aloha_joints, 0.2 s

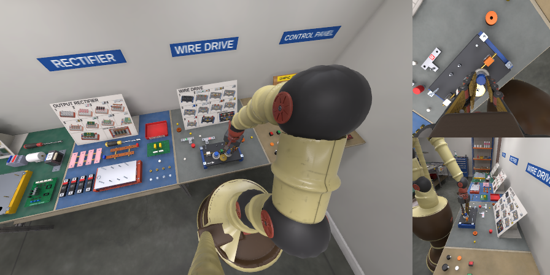R joints 8 -9 39 122 0 27 35, 369 -49 952, 0 0 -100, -69 -73 0, 24. Torso joints 254. Base. Camera 41 175 1730, 50 -12 -86, -23 -97 0
[0.148, -0.163, 0.689, 2.137, 0.004, 0.474, 0.606, 0.18, 0.254, 0.000, 0.000, 0.000]

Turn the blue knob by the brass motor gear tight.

[0.144, -0.163, 0.690, 2.139, 0.002, 0.473, 1.074, 0.12, 0.254, 0.000, 0.000, 0.000]
